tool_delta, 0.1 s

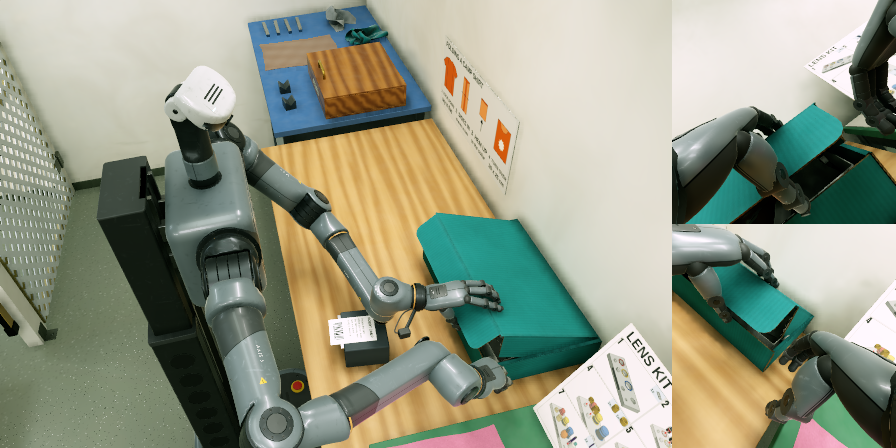R 237 1102 631, -7 98 19, 89 -3 46, 58, tips 16 10 124, 27 84 125, 6 84 125, -16 84 121. L 267 1065 790, 71 71 -1, -71 71 -1, 96, tips 17 11 122, 29 -103 124, 6 -102 124, -17 -101 122. Base. Camera 1214, -4 69 72, 100 6 0

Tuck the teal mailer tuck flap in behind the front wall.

R500501501500500500501t500500500i500499500r500500500 L499499504499500500486t501494502i499508502m500504501r500504500 B500500500
